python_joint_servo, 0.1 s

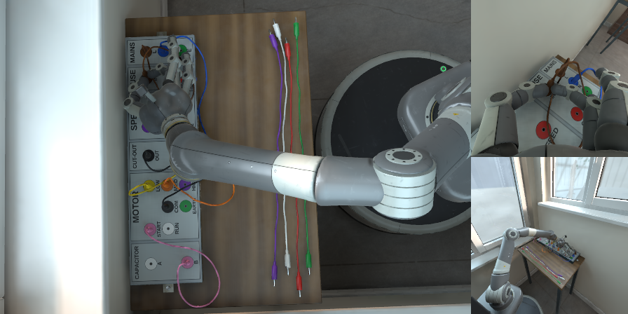R joints -18 44 -49 88 -43 48 158, 664 -381 69, 7 -83 -56, -97 -18 14, 3, tips 0 -14 158, 30 94 176, 0 13 163, -30 94 176. Torso joints 506. Base. Camera 614 12 1373, -4 -11 -99, -90 43 -1
arm.servo_j([-0.316, 0.768, -0.860, 1.535, -0.755, 0.830, 2.759])
arm.gripper.move(0.003)
arm.move_thumb(0.000, -0.014, 0.158)
arm.move_index(0.030, 0.094, 0.176)
arm.move_middle(0.000, 0.013, 0.163)
arm.move_ring(-0.030, 0.094, 0.176)
torso.move(0.506)
base.move(0.000, 0.000, 0.000)

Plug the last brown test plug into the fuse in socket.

arm.servo_j([-0.314, 0.773, -0.857, 1.534, -0.753, 0.830, 2.760])
arm.gripper.move(0.000)
arm.move_thumb(0.000, -0.004, 0.153)
arm.move_index(0.030, 0.093, 0.176)
arm.move_middle(0.000, -0.006, 0.151)
arm.move_ring(-0.030, 0.095, 0.176)
